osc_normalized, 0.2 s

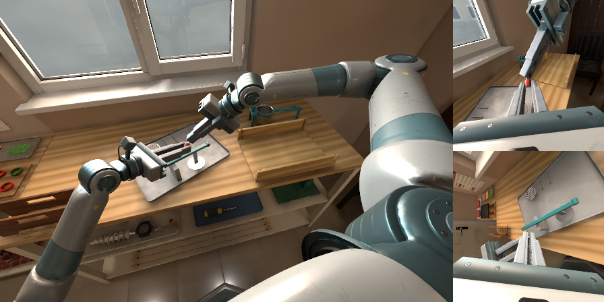R 589 -166 240, 37 61 -70, -30 -64 -71, 5. L 577 -132 221, 32 -88 -34, -94 -34 0, 16. Base. Camera 125 -41 675, 59 -33 -73, -49 -87 0

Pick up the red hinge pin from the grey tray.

[0.002, 0.002, -0.001, 0.003, 0.005, 0.001, 0.54, 0.000, 0.000, 0.000, 0.000, 0.000, 0.000, 1.00, 0.000, 0.000, 0.000]
